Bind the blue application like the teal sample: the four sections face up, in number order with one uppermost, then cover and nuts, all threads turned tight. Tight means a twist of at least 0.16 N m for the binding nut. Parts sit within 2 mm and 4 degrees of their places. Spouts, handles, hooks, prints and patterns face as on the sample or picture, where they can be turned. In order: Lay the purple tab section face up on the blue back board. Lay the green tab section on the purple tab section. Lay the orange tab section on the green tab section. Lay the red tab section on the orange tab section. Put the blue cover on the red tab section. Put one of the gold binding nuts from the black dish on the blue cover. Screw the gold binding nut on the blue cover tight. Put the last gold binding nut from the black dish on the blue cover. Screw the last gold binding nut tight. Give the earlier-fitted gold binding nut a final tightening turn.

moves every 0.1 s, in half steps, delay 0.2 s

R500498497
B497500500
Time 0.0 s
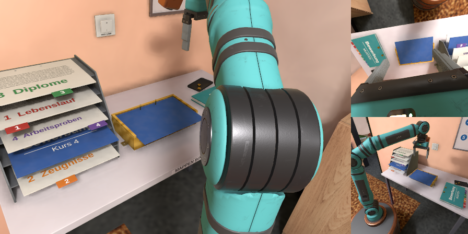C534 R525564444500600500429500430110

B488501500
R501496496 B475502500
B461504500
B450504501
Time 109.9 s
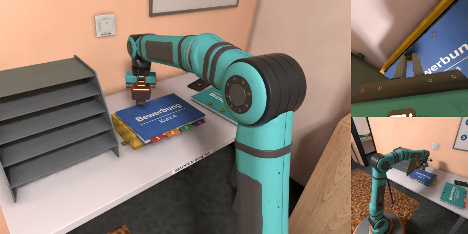C534 R478638476500600500600500503016

R499498498500656500500
R501498497500658500500
R500498497500658500500
R500498497500658500500
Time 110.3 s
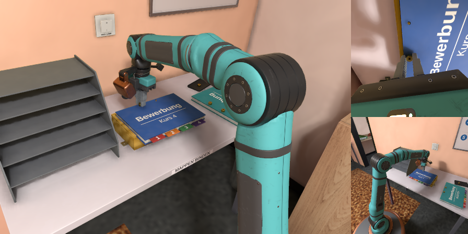C534 R478638476500600500571500430016

R499498497500658500500
R501498498500658500500
R500498498500658500500
R500498498500658500500
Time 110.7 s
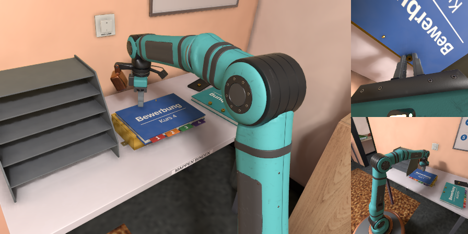C534 R478638476500600500486500401016

R499498498500658500500
R501498497500658500500
R500498497501656499500
R501498498501656498500
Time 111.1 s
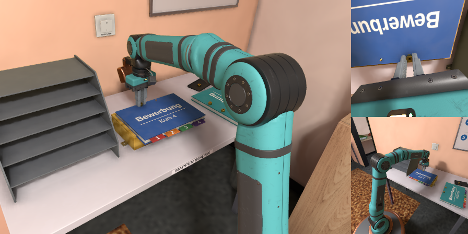C534 R478638476500600500424499435016

R501498498501658498500
R500498498500658500500
R502498498500658500500
R502498498500658498500
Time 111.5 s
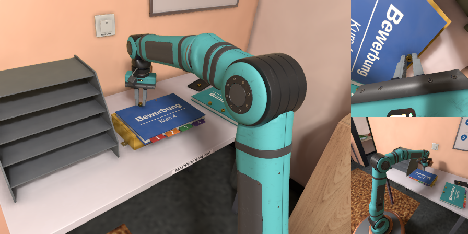C534 R478638476499600500401499512016

R502498499499658498500
R502498499499658498500
R501498499499658499500
R501498498500658500500
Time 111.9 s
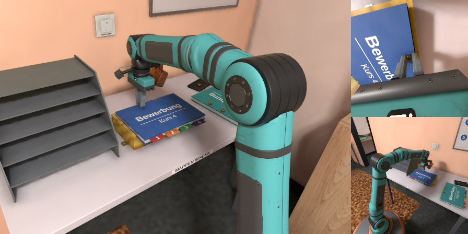C534 R478638476500600500442500581016

R501498498500658500500
R502498498500658500500
R502498498500650500510
R501498497500610500500
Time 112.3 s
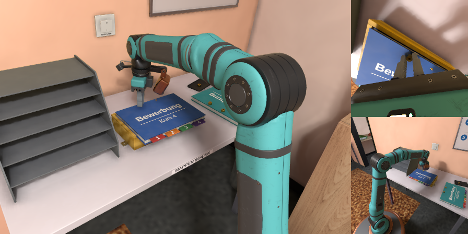C534 R478638476500600500520500598016

R501498497500558500500
R500496497500482500500
R500496497500418500500
R500496497500374500500
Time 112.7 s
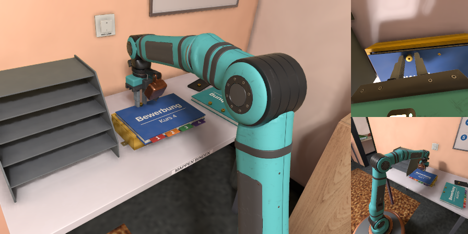C534 R478638476500600500569500572026

R500498497500352500500
R499498498500346500500
R499498498500344500500
R500498498500342500500
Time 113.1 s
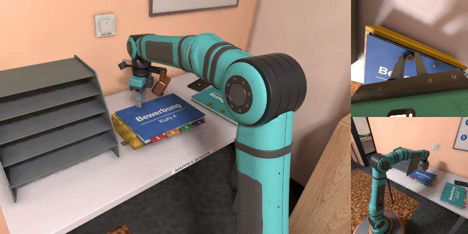C534 R478638476500600500515500599026

R500498498502342500500
R501496498502342501500
R501496498502342501500
R500496497500342500500
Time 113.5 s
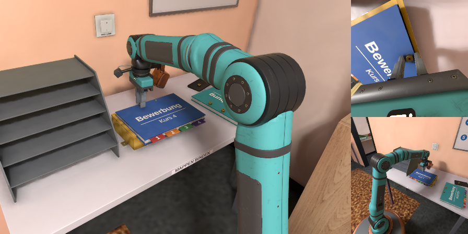C534 R478638476500600500438500578026

R501498497500342500500
R499498498500342500500
R500498498500342502500
R500498498500342502500
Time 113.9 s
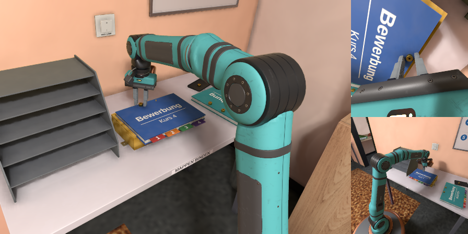C534 R478638476500600500400500507026

R500496498500342500500
R501496498502342501500
R501496498502342501500
R500498497501344502500
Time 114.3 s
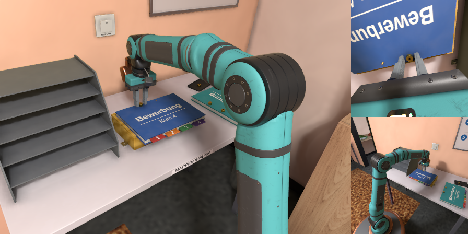C534 R478638476500600500428500431026

R501498497500344500500
R501498498500342500500
R500498498500342500500
R500496498500342500500
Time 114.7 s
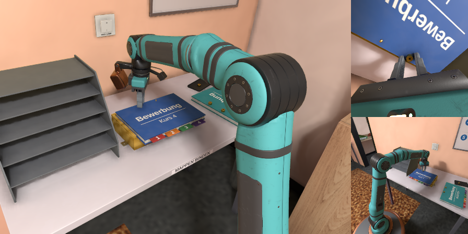C534 R478638476500600500501500400026

R501496498500342500500
R501496498500342500500
R500498497500342500500
R500498497500342500500
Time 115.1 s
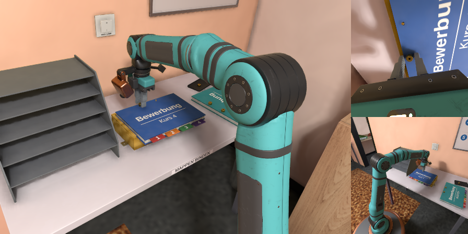C534 R478638476500600500575500434026

R499498498500350500500
R500498498500388500500
hold
hold
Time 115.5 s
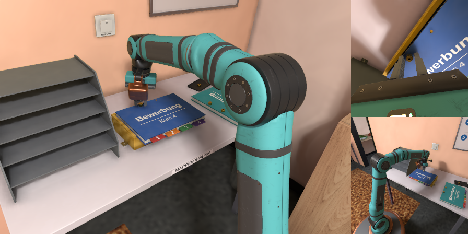C534 R478638476499600500600501509026

R500496498500490498486
hold
hold
hold
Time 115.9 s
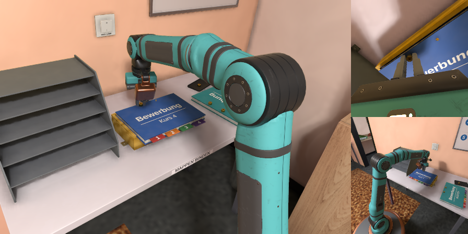C534 R478638476500600500596500528016

R501496498502502501495
hold
hold
R501496498500500500500
hold
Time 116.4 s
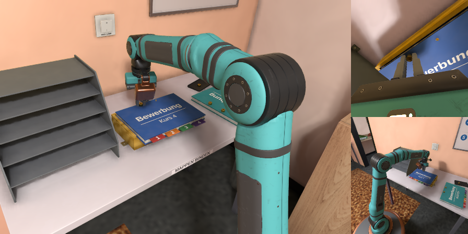C534 R478638476500600500596500528016

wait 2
R501498498500546500500
R501498498500592500500
R501498498500632500500
R500498498500648500500
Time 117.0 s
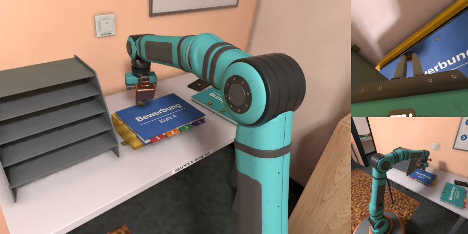C534 R478638476500600500597500525015

R500498498500654500500
R501498498500656500500
R501498497500658500500
R500498497500658500500
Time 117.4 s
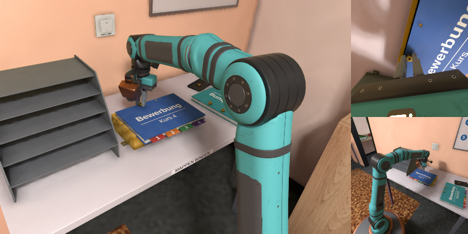C534 R478638476500600500590500456015

R500498497500658500500
R499498497500658500500
R501498498500658500500
R500498498502658500500
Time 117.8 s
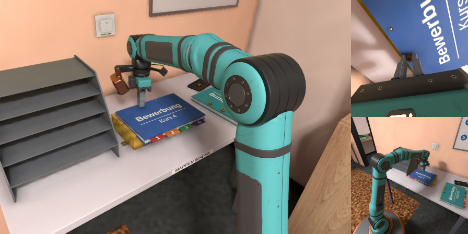C534 R478638476500600499528500404015

R500498498502658500500
R499498498502658499500
R501498497500658500500
R500498497500658500500
